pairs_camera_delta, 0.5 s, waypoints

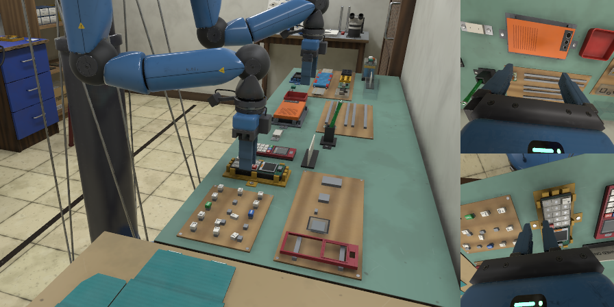R 40 18 889, -2 90 43, 31 -40 86, 23. L 252 -245 1257, -2 91 42, 36 -39 85, 94. Base. Camera 440, 2 -91 -42

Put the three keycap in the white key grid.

R: position x=-67 y=+71 z=-141 rotation rx=-0.1 ry=+0.0 rz=+0.0 | L: position x=+0 y=+0 z=+0
